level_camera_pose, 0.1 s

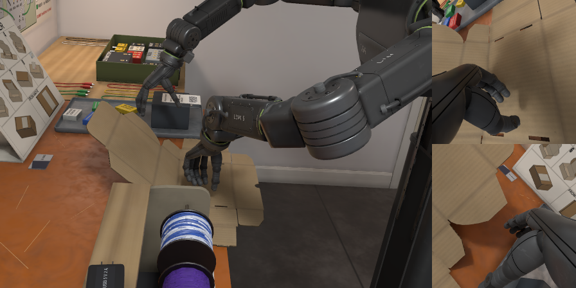R -108 457 1184, 24 97 -7, -95 21 -24, 81, tips 13 -10 103, 18 89 104, 3 90 105, -11 90 103, -23 86 87. L 29 527 929, 11 98 -17, 52 -20 -83, 30, tips 13 -18 105, 18 -61 106, 3 -61 105, -10 -62 102, -23 -63 92. Base. Camera 563, 4 42 91, 100 -9 0
R473614546524597493405521476081t500500500i500500500m500500500r500500500l500500500 L507632482511598483552480417030t500500500i500500500m500500500r500500500l500500500 B500500500

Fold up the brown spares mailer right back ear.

R478616547528595488407524471081i500500501l500502499 L507635482511598482547479414031l499500500
